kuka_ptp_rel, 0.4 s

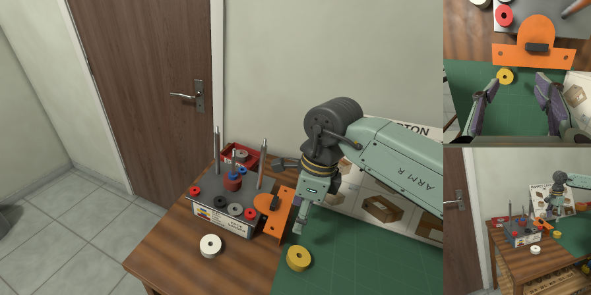R joints 69 104 -71 123 -68 97 -29, 596 -23 131, 1 0 -100, 100 -4 1, 68. Torso joints 618. Base. Head 22 35. Camera 238 32 544, 76 30 -58, 37 -93 0

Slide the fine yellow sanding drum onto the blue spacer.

PTP_REL {A1 6.48, A2 -4.25, A3 -5.27, A4 9.00, A5 -5.91, A6 -4.08, A7 0.35}
